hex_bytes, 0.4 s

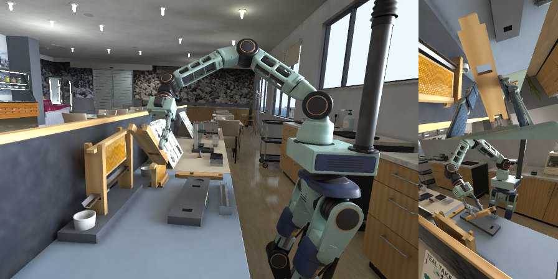R -187 148 764, -8 74 -67, 99 0 -12, 55. Base. Camera 408, 1 17 99, 100 -4 0

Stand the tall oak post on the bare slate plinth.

682AD24CA7E94687F0ABD800800800
